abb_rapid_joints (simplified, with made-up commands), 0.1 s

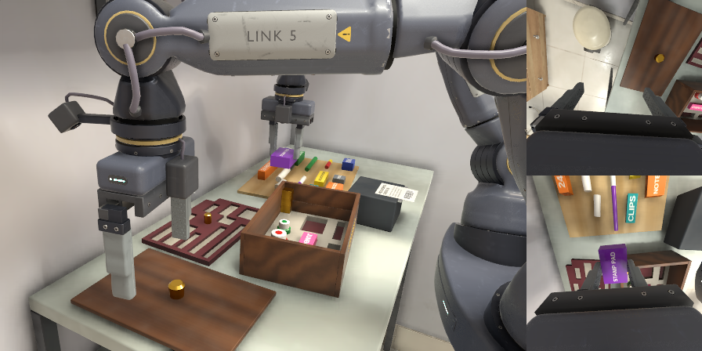R joints -13 34 1 76 -21 75 114, 533 -155 144, 0 0 -100, -100 7 0, 45. L joints 4 36 -12 54 -13 86 -13, 562 378 177, 0 0 -100, 0 -100 0, 110. Torso joints 369. Base. Camera 361 716 416, 23 -91 -35, -96 -26 5
T_ROB_R: MoveAbsJ [-13.0,34.2,0.6,76.2,-20.8,75.1,113.8], v10, fine, tool0;
T_ROB_R: g_MoveTo 45.4;
T_ROB_L: MoveAbsJ [3.9,35.6,-11.9,54.4,-12.6,85.9,-13.0], v10, fine, tool0;
T_ROB_L: g_MoveTo 110.0;
Set_torso [369.1];
Set_base [0.0,0.0,0.0];

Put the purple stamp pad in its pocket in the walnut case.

T_ROB_R: MoveAbsJ [-18.2,30.9,1.2,84.4,-20.6,72.6,120.8], v400, fine, tool0;
T_ROB_R: g_MoveTo 42.4;
Set_base [-0.2,0.1,0.0];
